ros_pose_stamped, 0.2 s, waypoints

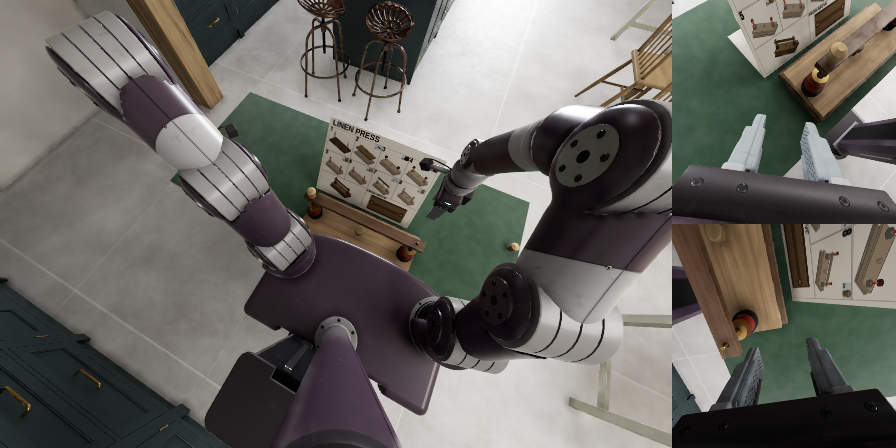R 373 -105 270, -1 0 -100, 100 0 -1, 51. L 235 429 272, 37 -44 -82, -77 -64 0, 42. Base. Camera -9 27 860, 32 16 -93, 45 -89 0
right_pose: {position: {x: 0.3734, y: -0.1045, z: 0.2697}, orientation: {x: -0.708, y: -0.706, z: 0.003, w: 0.003}}
right_gripper: {position: 0.0514}
left_pose: {position: {x: 0.2353, y: 0.4293, z: 0.2724}, orientation: {x: 0.863, y: -0.406, z: 0.273, w: 0.126}}
left_gripper: {position: 0.0423}
base: {forward: 0.0000, left: 0.0000, turn_left: 0.000}

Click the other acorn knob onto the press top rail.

right_pose: {position: {x: 0.3890, y: -0.1551, z: 0.2661}, orientation: {x: -0.709, y: -0.706, z: 0.000, w: -0.002}}
left_pose: {position: {x: 0.2356, y: 0.4293, z: 0.2720}, orientation: {x: 0.861, y: -0.412, z: 0.270, w: 0.125}}
base: {forward: -0.0010, left: -0.0003, turn_left: 0.000}
